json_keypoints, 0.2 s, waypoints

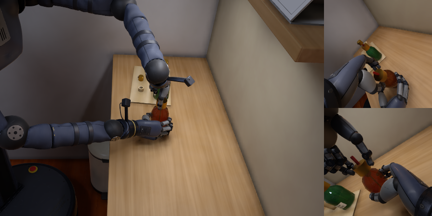R 592 244 60, -1 94 -34, 100 1 0, 59, tips 15 10 124, 21 82 125, 4 84 125, -12 84 121, -28 80 110. L 591 242 146, 0 0 -100, 19 -98 0, 47, tips 15 -16 124, 23 -78 126, 6 -78 125, -10 -41 66, -21 -39 60. Base. Camera 843 -598 865, -21 73 -65, 92 37 11
{"right": {"points": [593.2, 131.6, 101.7, 552.5, 243.8, 60.4, 631.1, 244.8, 60.3], "thumb": [15.1, 9.6, 124.4], "index": [21.4, 82.4, 125.4], "middle": [4.3, 84.1, 125.0], "ring": [-12.4, 84.3, 121.3], "little": [-27.7, 79.5, 109.6]}, "left": {"points": [590.5, 241.9, 266.4, 597.3, 208.8, 146.5, 584.4, 274.3, 146.3], "thumb": [14.9, -16.0, 124.4], "index": [23.4, -77.7, 125.6], "middle": [6.0, -77.8, 124.9], "ring": [-9.9, -40.5, 65.9], "little": [-21.2, -38.8, 59.8]}, "base": [0.0, 0.0, 0.000]}

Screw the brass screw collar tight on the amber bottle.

{"right": {"points": [593.1, 131.7, 101.6, 559.8, 244.0, 60.4, 623.6, 244.8, 60.3], "thumb": [17.1, 48.5, 115.4], "index": [20.0, 61.9, 122.2], "middle": [4.5, 70.7, 122.3], "ring": [-12.2, 78.7, 120.7], "little": [-27.6, 79.4, 109.6]}, "left": {"points": [592.1, 241.4, 267.7, 602.1, 220.2, 147.6, 581.3, 262.7, 147.7], "thumb": [14.9, -27.1, 124.4], "index": [23.4, -66.5, 125.6], "middle": [6.0, -67.8, 124.9], "ring": [-10.0, -40.6, 65.8], "little": [-20.9, -39.3, 59.5]}}
